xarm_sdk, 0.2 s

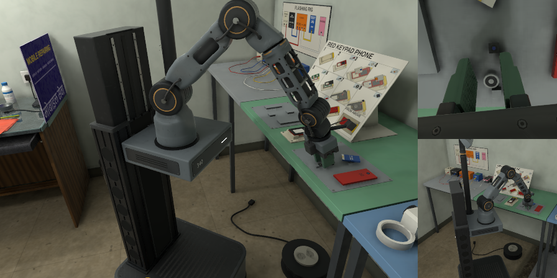R 529 157 20, 22 25 -94, 74 -67 0, 29. Base. Camera 617 -696 540, -46 75 -48, 87 50 -6
arm.set_servo_cartesian([528.6, 156.6, 20.0, 180.0, -19.5, 47.9])
arm.set_gripper_position(258)
base.move(0.0, 0.0, 0.0)

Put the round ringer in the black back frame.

arm.set_servo_cartesian([528.5, 156.5, 20.1, 180.0, -19.5, 47.9])
arm.set_gripper_position(132)
